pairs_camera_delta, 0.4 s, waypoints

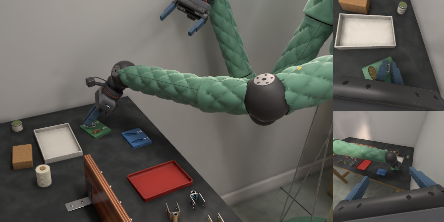R 36 -297 1415, -61 69 -38, -79 -51 35, 110. L -262 32 1395, -62 72 32, -17 -52 84, 13. Camera 797, 5 -85 -52

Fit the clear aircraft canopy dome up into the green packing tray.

R: position x=+0 y=+0 z=+0 rotation rx=+0.0 ry=+0.0 rz=+0.1 | L: position x=-1 y=+5 z=+3 grip=-2
